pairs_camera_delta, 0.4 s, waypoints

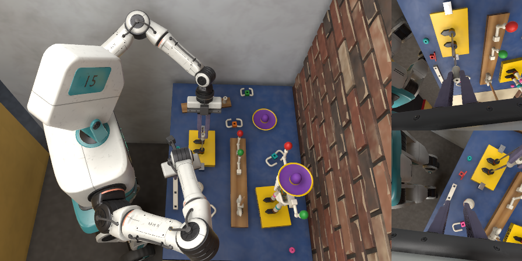R -57 163 1321, -6 30 95, 95 -27 14, 34. L 29 16 1412, -2 81 59, 100 2 0, 16. Base. Camera 1474, 1 -44 -90

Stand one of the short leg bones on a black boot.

R: position x=+0 y=+0 z=+0 | L: position x=-1 y=+27 z=+56 rotation rx=-0.5 ry=-0.1 rz=+0.1 grip=-16
